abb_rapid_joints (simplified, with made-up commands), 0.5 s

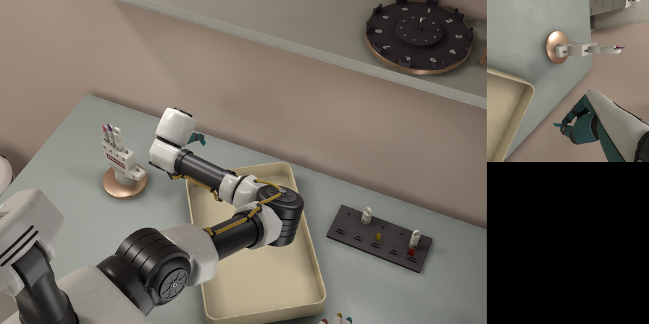R joints -10 62 102 25 -64 -19, 396 -606 998, -8 -74 -66, 88 25 -39, 0, tips 15 39 124, 17 50 125, 6 45 65, -10 41 58, -22 41 52. Torso joints 446. Base. Camera -495 101 2290, 45 -44 -78, -71 -71 -1
MoveAbsJ [-9.8,62.0,102.1,25.2,-64.4,-18.9], v10, fine, tool0;
g_MoveTo 0.0;
Set_thumb [14.9,38.6,124.4];
Set_index [16.7,50.4,125.3];
Set_middle [6.1,44.8,64.7];
Set_ring [-9.6,41.4,57.8];
Set_little [-21.6,41.3,52.2];
Set_torso [446.1];
Set_base [0.0,0.0,0.0];

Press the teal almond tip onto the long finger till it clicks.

MoveAbsJ [-0.9,63.0,106.9,49.9,-59.0,-49.5], v300, fine, tool0;
Set_thumb [16.0,47.0,121.4];
Set_index [17.7,43.7,123.3];
Set_middle [6.1,44.9,64.7];
Set_ring [-9.7,40.9,58.4];
Set_little [-21.3,41.3,52.0];
Set_base [0.1,0.0,0.0];
